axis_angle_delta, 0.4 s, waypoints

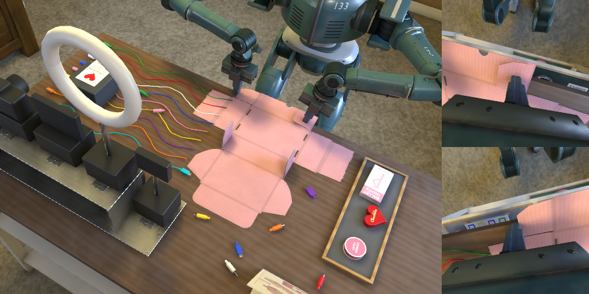R 347 -164 12, 0 -1 -100, 6 100 -1, 0. L 358 94 19, 0 -17 -99, 5 98 -17, 0. Base. Camera 1312 189 1007, -57 -23 -79, -44 89 6

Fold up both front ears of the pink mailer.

right position: 0.1 1.0 2.7; rotation: 0.99 -0.13 0.10 0.6
left position: 0.0 0.0 -0.3; rotation: -0.98 0.17 0.12 0.1; gripper: 0.0
base: 0.0 0.0 0.0
